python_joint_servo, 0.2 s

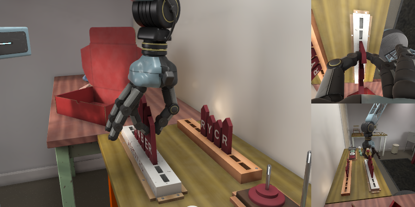R joints 5 53 45 116 -60 44 -150, 558 279 132, -5 -6 -100, -63 -77 8, 5, tips 0 -16 175, 30 99 175, 0 12 178, -30 97 176. Torso joints 661. Base. Camera 933 -273 385, -52 80 -28, 84 54 -3
arm.servo_j([0.086, 0.933, 0.785, 2.019, -1.054, 0.761, -2.621])
arm.gripper.move(0.005)
arm.move_thumb(0.000, -0.016, 0.175)
arm.move_index(0.030, 0.099, 0.175)
arm.move_middle(0.000, 0.012, 0.178)
arm.move_ring(-0.030, 0.097, 0.176)
torso.move(0.661)
base.move(0.000, 0.000, 0.000)

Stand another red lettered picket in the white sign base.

arm.servo_j([0.081, 0.941, 0.777, 2.017, -1.062, 0.754, -2.615])
arm.gripper.move(0.000)
arm.move_thumb(0.000, 0.011, 0.161)
arm.move_index(0.030, 0.098, 0.175)
arm.move_middle(0.000, -0.030, 0.151)
arm.move_ring(-0.030, 0.098, 0.175)
